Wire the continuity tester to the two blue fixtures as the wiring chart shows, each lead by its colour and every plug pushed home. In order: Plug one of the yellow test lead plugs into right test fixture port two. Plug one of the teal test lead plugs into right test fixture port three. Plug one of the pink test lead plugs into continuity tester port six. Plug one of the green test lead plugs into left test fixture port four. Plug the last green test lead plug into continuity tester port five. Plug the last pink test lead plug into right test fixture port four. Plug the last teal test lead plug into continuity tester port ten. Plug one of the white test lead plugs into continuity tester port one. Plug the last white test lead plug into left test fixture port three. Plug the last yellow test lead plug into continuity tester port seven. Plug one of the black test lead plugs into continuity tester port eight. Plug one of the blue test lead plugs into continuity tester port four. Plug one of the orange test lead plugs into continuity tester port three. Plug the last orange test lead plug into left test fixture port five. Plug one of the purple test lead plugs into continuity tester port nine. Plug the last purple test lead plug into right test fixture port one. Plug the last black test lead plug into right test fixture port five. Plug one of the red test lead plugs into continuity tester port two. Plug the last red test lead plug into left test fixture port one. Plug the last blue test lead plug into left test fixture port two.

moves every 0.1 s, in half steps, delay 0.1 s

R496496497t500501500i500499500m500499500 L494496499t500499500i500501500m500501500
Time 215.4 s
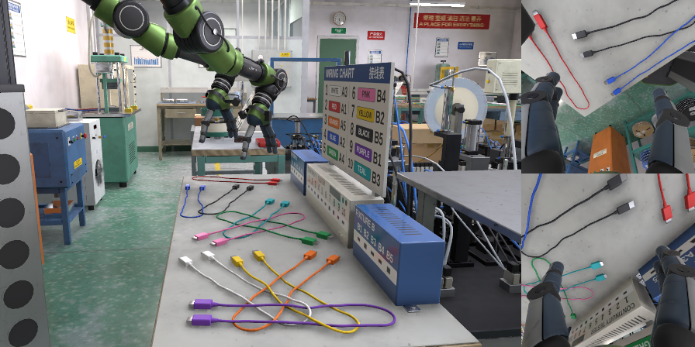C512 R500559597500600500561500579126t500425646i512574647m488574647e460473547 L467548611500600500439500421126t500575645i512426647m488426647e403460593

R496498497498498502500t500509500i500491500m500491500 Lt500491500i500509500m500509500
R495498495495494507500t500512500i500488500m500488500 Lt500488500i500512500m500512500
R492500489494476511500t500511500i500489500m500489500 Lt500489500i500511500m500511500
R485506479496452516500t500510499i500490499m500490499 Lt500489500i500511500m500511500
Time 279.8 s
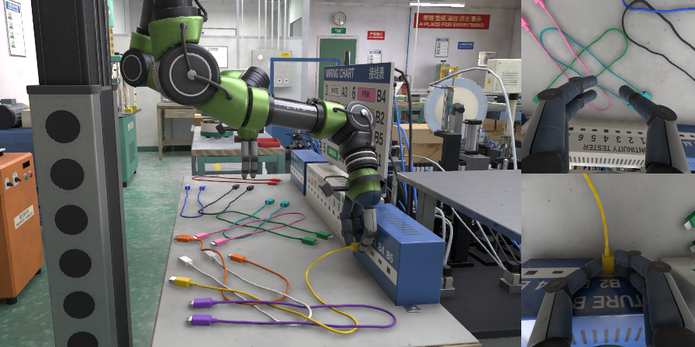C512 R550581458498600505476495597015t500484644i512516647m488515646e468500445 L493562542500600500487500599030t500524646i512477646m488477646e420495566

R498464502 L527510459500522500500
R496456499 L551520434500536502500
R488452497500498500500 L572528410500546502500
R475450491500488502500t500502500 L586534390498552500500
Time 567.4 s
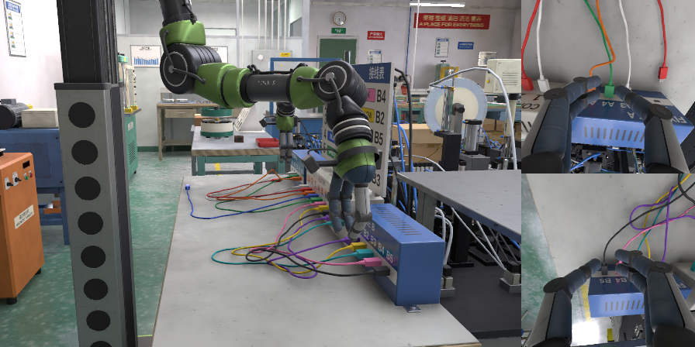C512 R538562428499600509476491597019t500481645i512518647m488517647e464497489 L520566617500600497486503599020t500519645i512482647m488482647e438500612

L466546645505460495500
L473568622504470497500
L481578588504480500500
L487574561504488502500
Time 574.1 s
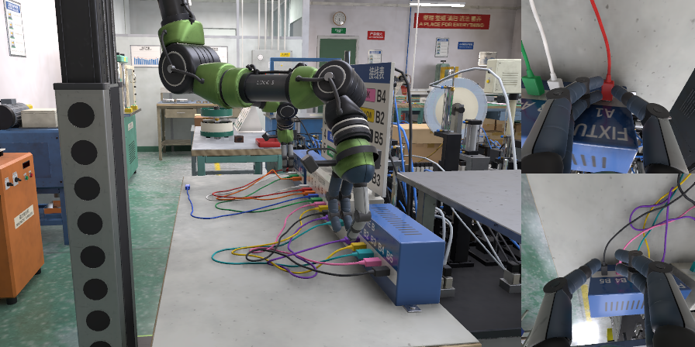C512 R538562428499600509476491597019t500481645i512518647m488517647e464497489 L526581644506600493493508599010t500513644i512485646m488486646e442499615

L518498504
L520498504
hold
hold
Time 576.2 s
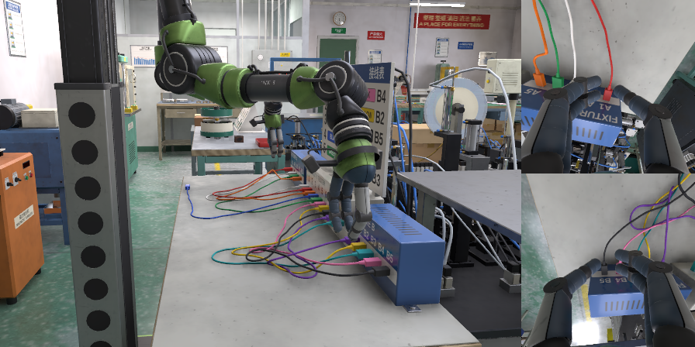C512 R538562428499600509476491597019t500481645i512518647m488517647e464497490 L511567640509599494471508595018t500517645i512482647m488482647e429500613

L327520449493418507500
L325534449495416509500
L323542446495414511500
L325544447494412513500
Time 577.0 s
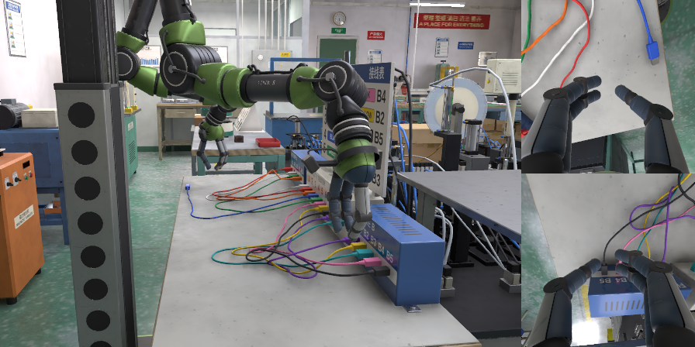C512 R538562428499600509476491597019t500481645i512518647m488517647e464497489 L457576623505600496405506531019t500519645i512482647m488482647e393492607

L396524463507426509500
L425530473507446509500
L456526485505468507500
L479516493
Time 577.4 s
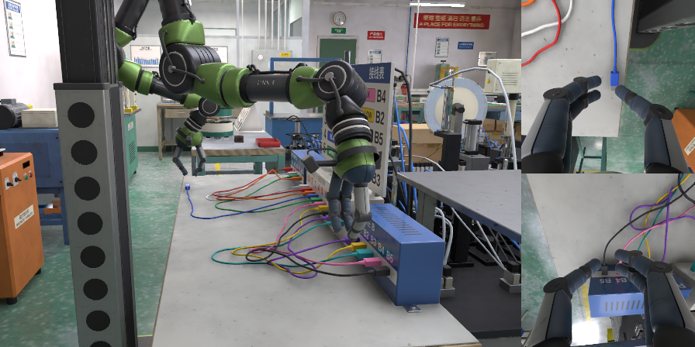C512 R538562428499600509476491597019t500481645i512518647m488517647e464497489 L441580617501600501400501493019t500519645i512482647m488482647e382486604

hold
hold
hold
hold
L498518504498498500500t500504500i500496500m500496500
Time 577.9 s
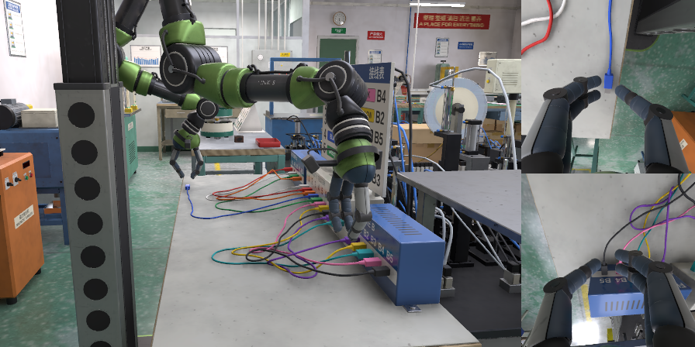C512 R538562428499600509476491597019t500481645i512518647m488517647e464497489 L440581617500600501401500488019t500519645i512482647m488482647e382486604

L495536507496496500500
L495548507i500497500
L498548504
L500540502
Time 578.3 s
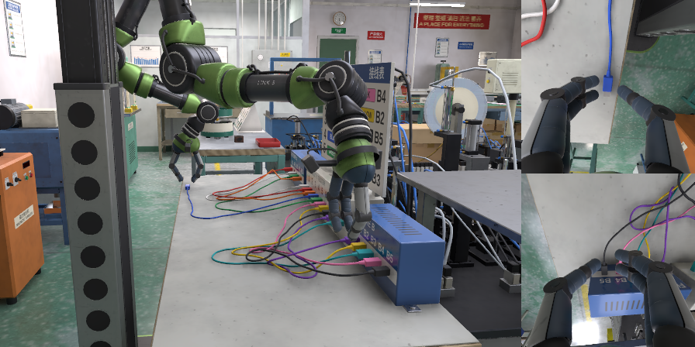C512 R538562428499600509476491597019t500481645i512518647m488517647e464497489 L439586617500600500401500487026t500522645i512479647m488479647e384487601

L498530502
L500518502
hold
hold
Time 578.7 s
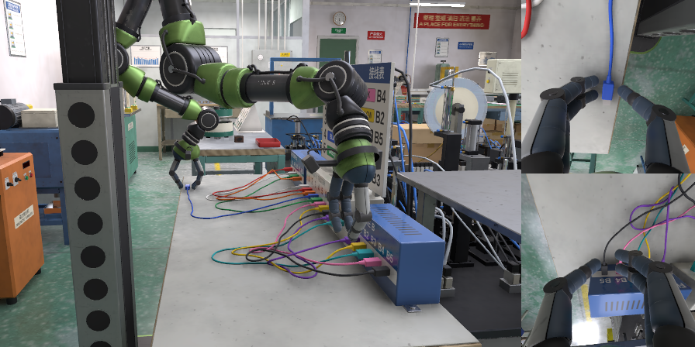C512 R538562428499600509476491597019t500481645i512518647m488517647e464497489 L439591617500600500401500486027t500522645i512479647m488479647e387488602

hold
Lt500497500i500504500m500504500
L500500502t500496500
Li500505500m500504500
Lt500496500i500505500m500504500
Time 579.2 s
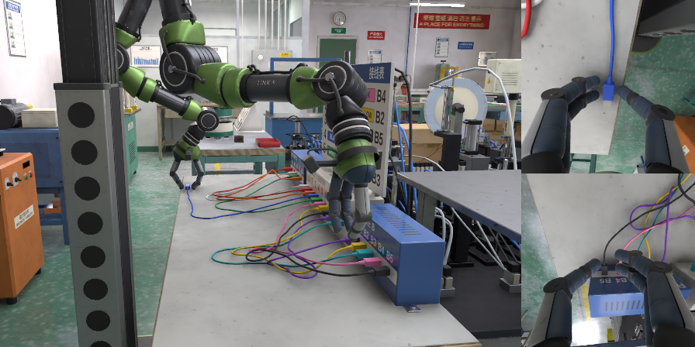C512 R538562428499600509476491597019t500481645i512518647m488517647e464497489 L439591617500600500401500486022t500520645i512481646m488481646e387488602

L498500502t500496500i500504500m500504500
Lt500496500i500505500m500504500
Lt500496500i500505500m500504500
Lt500501500i500501500m500500501
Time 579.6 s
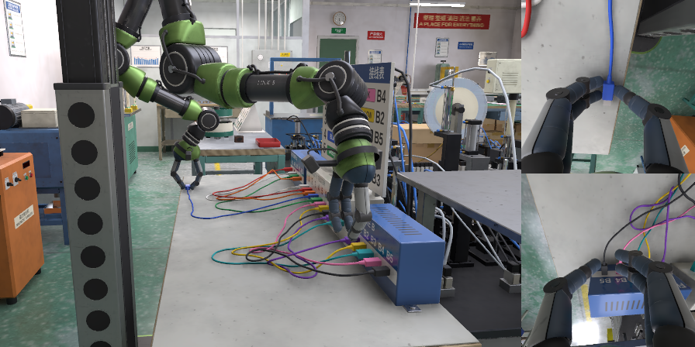C512 R538562428499600509476491597019t500481645i512518647m488517647e464497489 L439591617500600500401500487014t500516645i512486647m488485647e387489601

L498494502t500489496i500508497m500508497
L498486502t500478489i500516492m500516492
L501464506t500471484i500522489m500522489
L509444509500504498500i500522489
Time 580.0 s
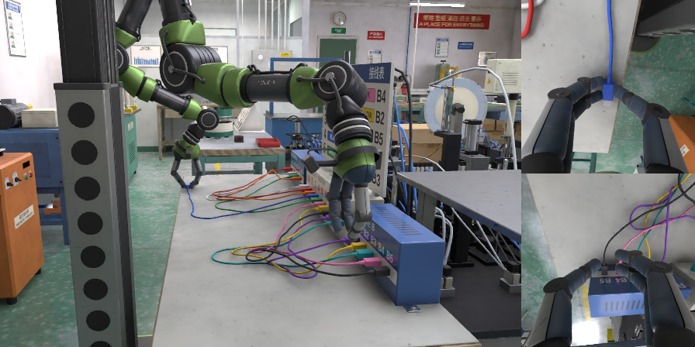C512 R538562428499600509476491597019t500481645i512518647m488517647e464497489 L439590617500600500401500487010t500514644i512487646m488487646e387488601

L526422515497518494500i500523489m500522490
L542410519495538489500t500474486
L564412524495560487500
L583422528496578485500
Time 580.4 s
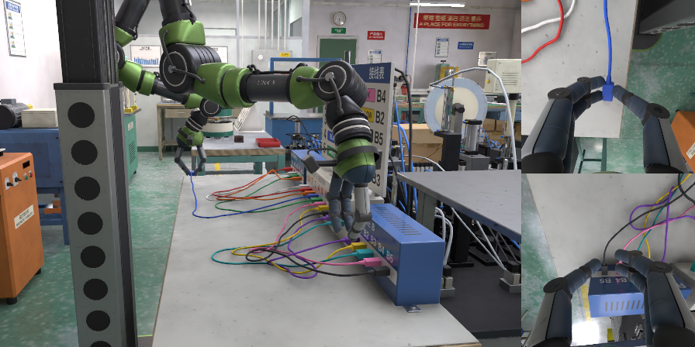C512 R538562428499600509476491597019t500481645i512518647m488517647e464497489 L444578620503600498400503499009t500513644i512487646m488487646e384487600

L605440531500588486500
L625454533501594488500
L639472531503594490500
L648486528505594493500
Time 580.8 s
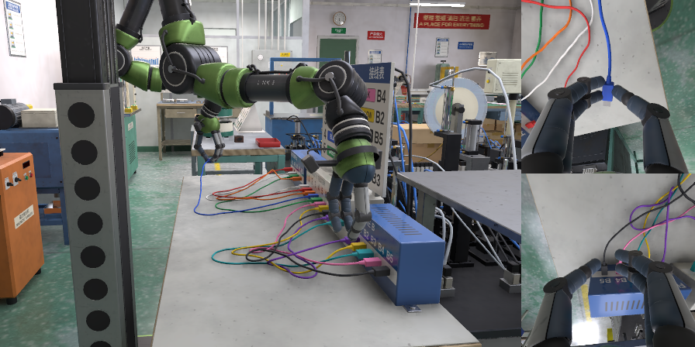C512 R538562428499600509476491597019t500481645i512518647m488517647e464497489 L464568625509599493414511551009t500513644i512487646m488487646e391491607

L652490526507592493500
L654488525509590493500
L654492525509588491500
L650502524511586491500
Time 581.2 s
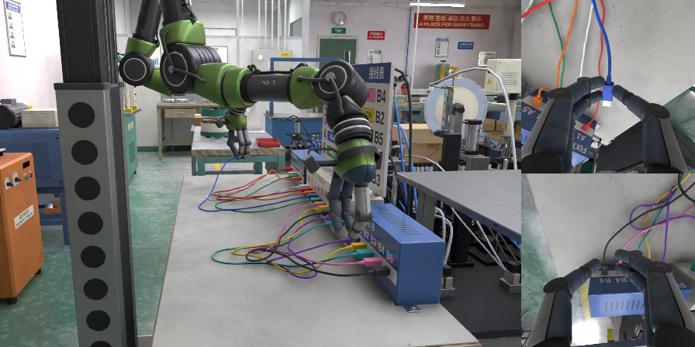C512 R538562428499600509476491597019t500481645i512518647m488517647e464497489 L486567628509599492445511583009t500513644i512487646m488487646e403496611

L636526523509580493500
L618548520506570497500
L591558515502550498500
L567556512500530498500
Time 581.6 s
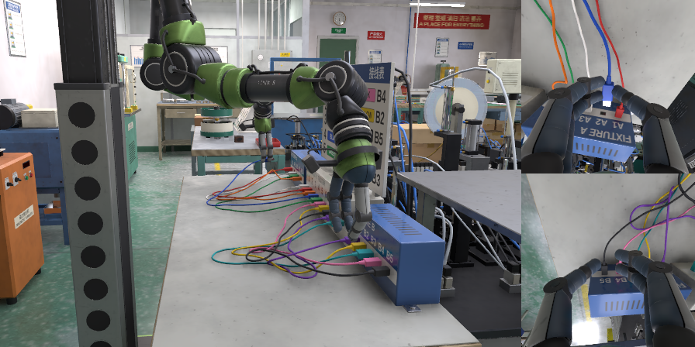C512 R538562428499600509476491597019t500481645i512518647m488517647e464497489 L508571632508599493485509598009t500513644i512487646m488487646e419499612

L539540507
hold
hold
hold
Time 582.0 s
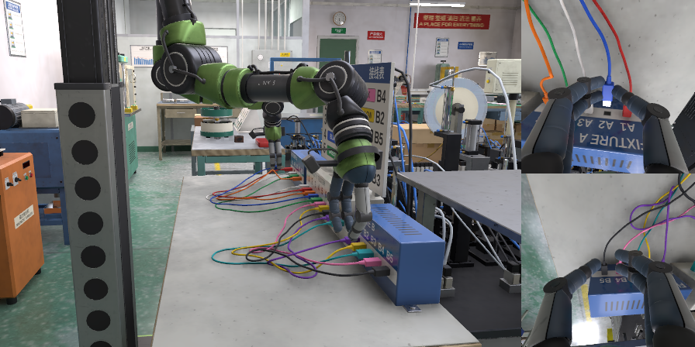C512 R538562428499600509476491597019t500481645i512518647m488517647e464497490 L514577633508599492494509599009t500513644i512487646m488487646e427500613

hold
hold
L500500500
L508506501t500475487i500524488m500523489
L518512502
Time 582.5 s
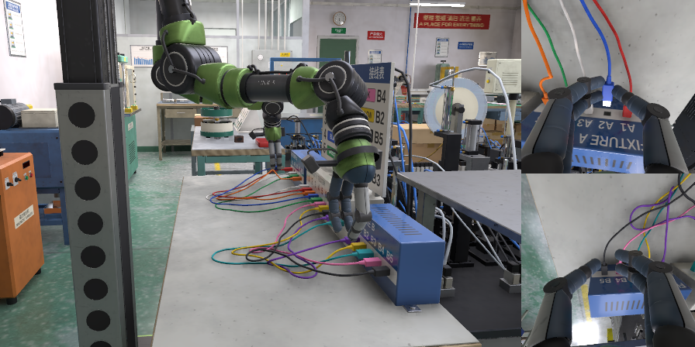C512 R538562428499600509476491597019t500481645i512518647m488517647e464497490 L515578633508599492494509599009t500513644i512487646m488487646e427500613

L526516505502500498500
L530516506
L530514506
L528508505
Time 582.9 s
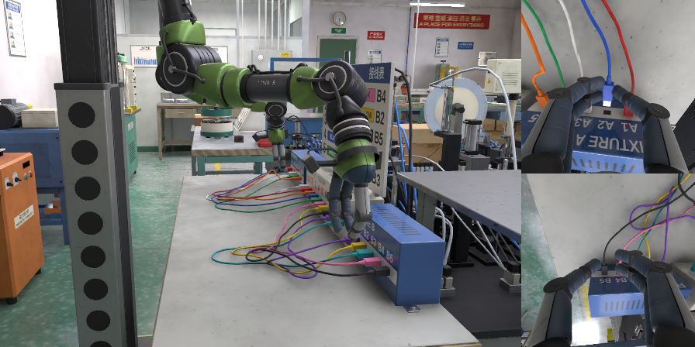C512 R538562428499600509476491597019t500481645i512518647m488517647e464497490 L518580633509599492494508599009t500513644i512487646m488487646e431500613

L522504505
L520500504
L516500502
L518500502
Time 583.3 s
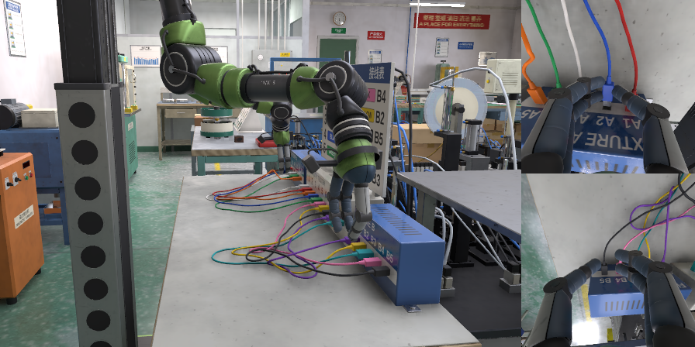C512 R538562428499600509476491597019t500481645i512518647m488517647e464497490 L523581634509599493494508599009t500513644i512487646m488487646e436500614

L518500502
L518500504
L518498504
L520498504
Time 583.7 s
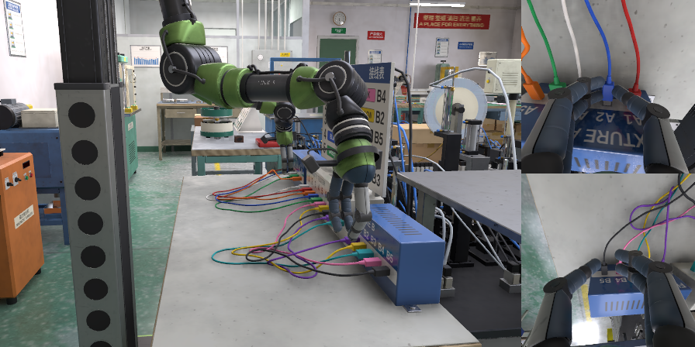C512 R538562428499600509476491597019t500481645i512518647m488517647e464497490 L525581634508599493494508599009t500513644i512487646m488487646e439500614

L520498504500502498500
L520498504500504498500
L522498505500506498500
L524498505498508498500
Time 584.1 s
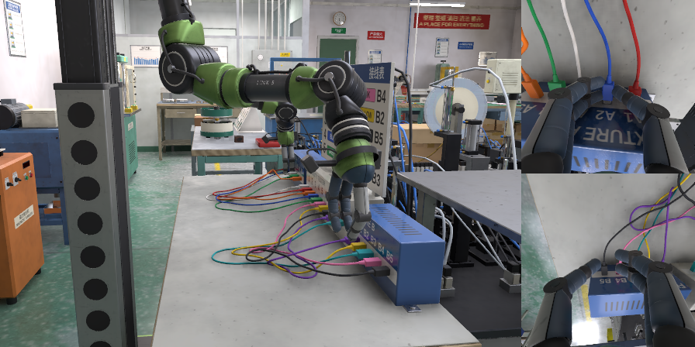C512 R538562428499600509476491597019t500481645i512518647m488517647e464497489 L526581634508599493494508600009t500513644i512487646m488487646e440500614

L524498503t500474485i500523489m500522489
L524498503498506496500
L524498503
L526498503500504496500
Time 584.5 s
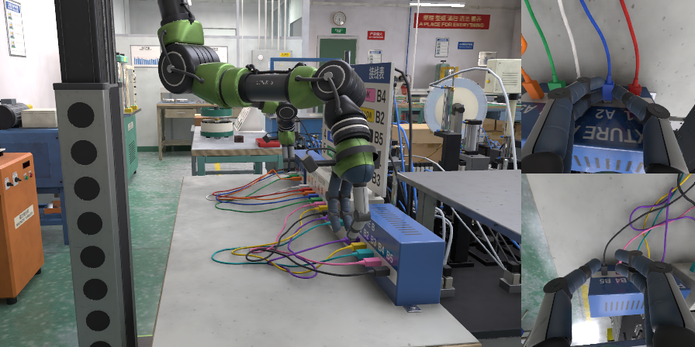C512 R538562428499600509476491597019t500481645i512518647m488517647e464497489 L526581634507599492498508600009t500513644i512486646m488487646e441500614

hold
L526498501
hold
hold
L526498501
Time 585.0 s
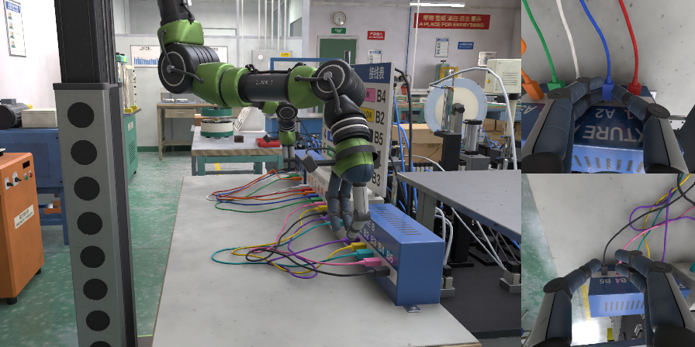C512 R537562428499600509476491597019t500481645i512518647m488517647e464497489 L526581635506599492499508600009t500513643i512486646m488487646e441500614

L528496503
hold
L530494504
hold
L526496503
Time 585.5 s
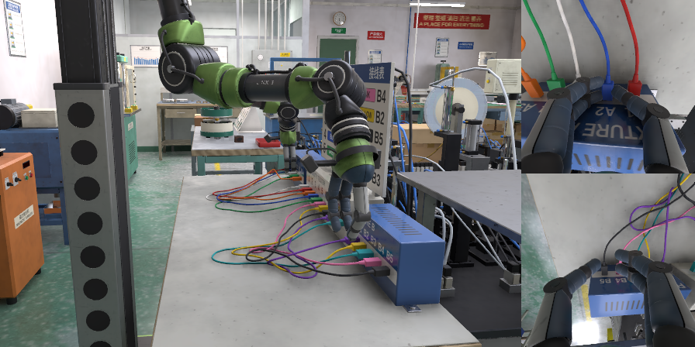C512 R538562428499600509476491597019t500481645i512518647m488517647e464497489 L527581635506599492499508600009t500513643i512486646m488487646e442499614

L528496503
L530494504
hold
hold
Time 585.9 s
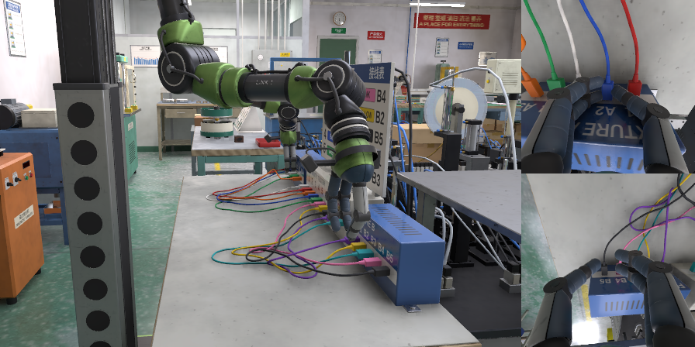C512 R537562428499600509476491597019t500481645i512518647m488517647e464497489 L527581635506599492499508600009t500513643i512485646m488487646e443499614

hold
L530494504
hold
hold
L516494502t500487494i500513495m500512495
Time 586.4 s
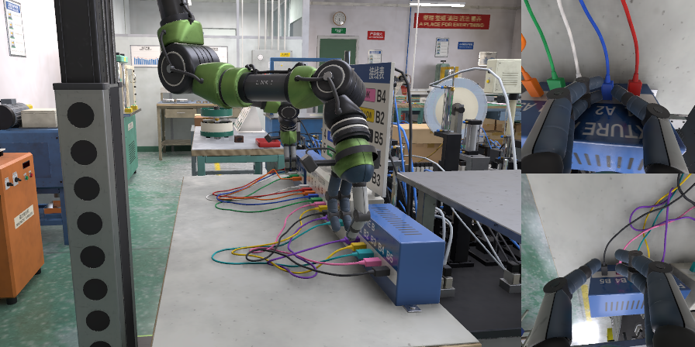C512 R537562428499600509476491597019t500481645i512518647m488517647e464497489 L528581635506600492499508600009t500512643i512485646m488487646e443499614

L504494500t500501500i500501500m500501500
L502496500t500502500i500499500m500499500
L500496500i500499500m500498500
L500490500
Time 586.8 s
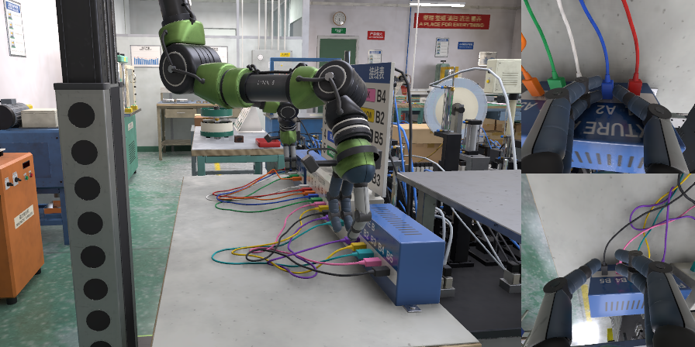C512 R538562428499600509476491597019t500481645i512518647m488517647e464497489 L528581635507599492500508600013t500515643i512483647m488485646e441500614

L502484500m500499500
L500472500
L500462500
L496454500i500501499m500501499
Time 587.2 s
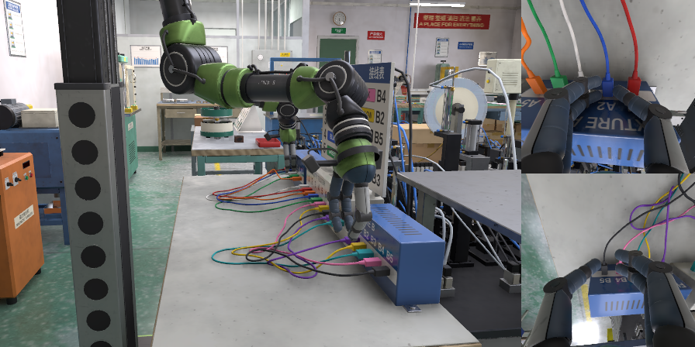C512 R538562428499600509476491597019t500481645i512518647m488517647e464497490 L528578635508599492500508600014t500515643i512483647m488484647e440500614

L490452499t500499500
L478452495500508502500
L463454487502514502500
L448460465505518505500t500501501i500499501m500498501
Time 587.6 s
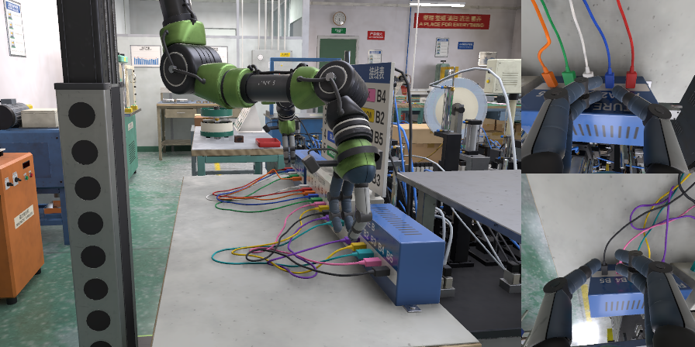C512 R538562428499600509476491597019t500481645i512518647m488517647e464497490 L526571634508599492502508600013t500514643i512484646m488485646e437500614

L436464444507516505500t500503502
L429460421507502505500t500504501i500499500
L424450408503486504500t500503501
L425444406502476504500m500499500
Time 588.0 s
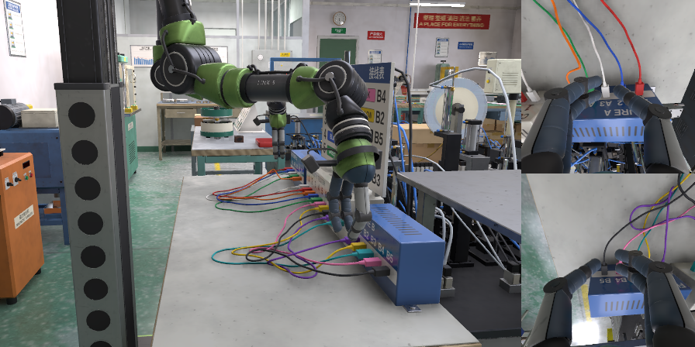C512 R538562428499600509476491597019t500481645i512518647m488517647e464497490 L516565625505600496507504600017t500517645i512483647m488483647e427500613

L428446411502472504500
L441454424503474504500
L453462440505478505500t500501500
L468476462
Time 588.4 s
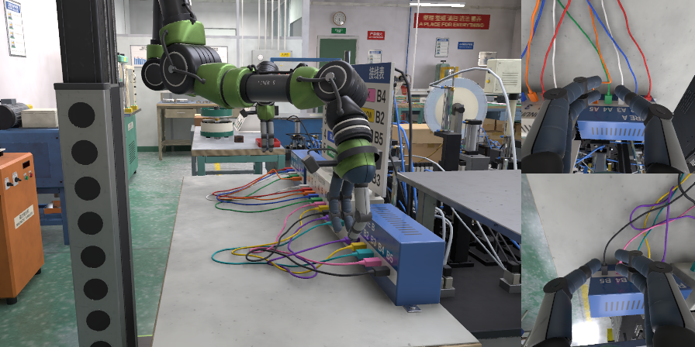C512 R538562428499600509476491597019t500481645i512518647m488517647e464497489 L505556610504600499492501600019t500518645i512482646m488482647e421500616

L482486480502492502500
L493494493500496502500
hold
hold
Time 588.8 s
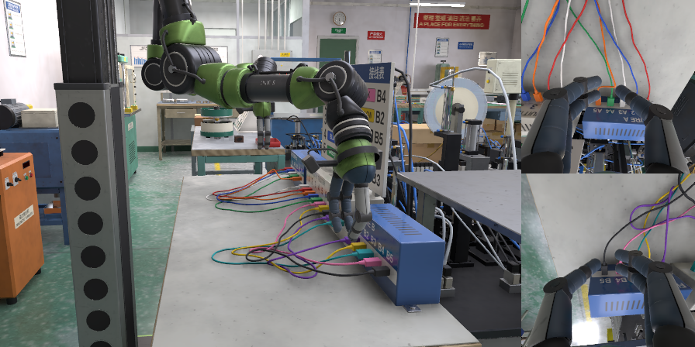C512 R538562428499600509476491597019t500481645i512518647m488517647e464497489 L503554607503600500488500599019t500519645i512482646m488482647e421500616

hold
R482492512496502500500t500496500i500504500m500504500
R465486524494506499500t500487500i500512500m500513500
R439480537492510499500t500485500i500514500m500515500
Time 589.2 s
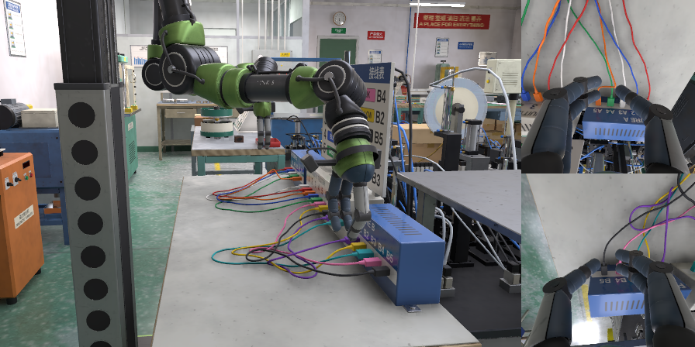C512 R537562428499600508476492597023t500479645i512520647m488519647e464497490 L503554607502600500488500599019t500519645i512482646m488482647e421500616

R422474547492512499500t500489500 L496500502
R410470558492512501500
R412470564492512501500
R423472557492512499500
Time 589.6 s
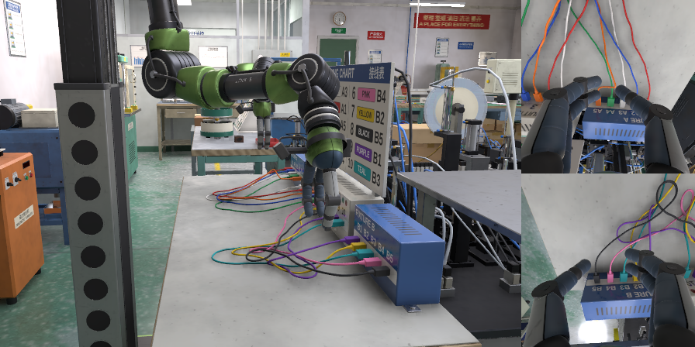C512 R525558436499600503482497598049t500466645i512532647m488532647e452500498 L503554607502600500488500599019t500519645i512482646m488482647e421500616

R436478547494510499500
R458486529
R478492515498504500500
R489496505
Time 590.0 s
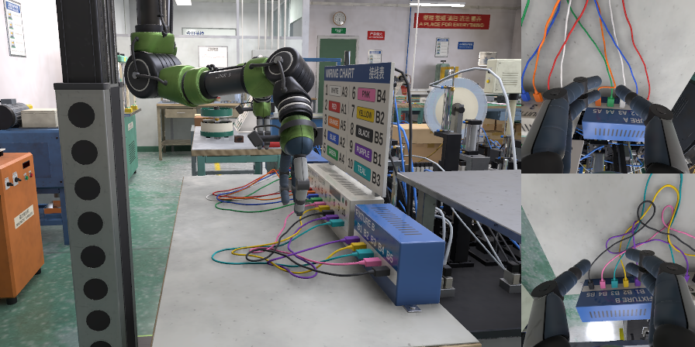C512 R516555443500600500487500599049t500466645i512532647m488533647e441500505 L503554607502600500488500599019t500519645i512482646m488482647e421500616

hold
hold
hold
hold
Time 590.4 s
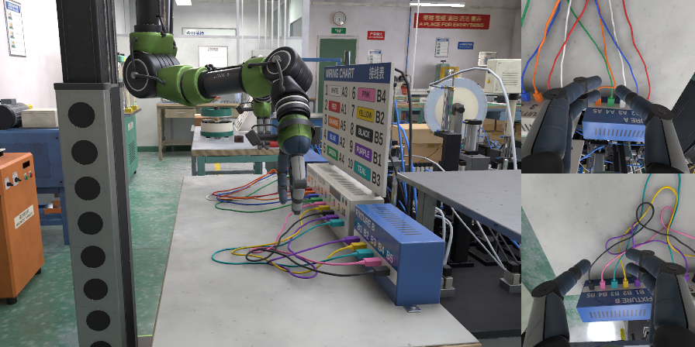C512 R516555443500600500488501599049t500466645i512532647m488533647e440500506 L503554607502600500488500599019t500519645i512482646m488482647e421500616

hold
hold
hold
hold
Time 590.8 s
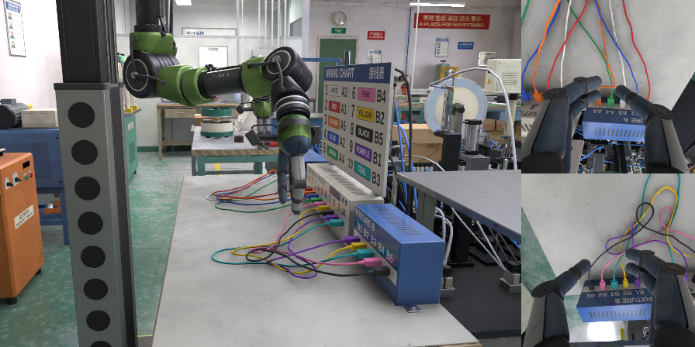C512 R515555443500600500488500599049t500466645i512532647m488533647e440500506 L503554607502600500488500599019t500519645i512482646m488482647e421500616

done
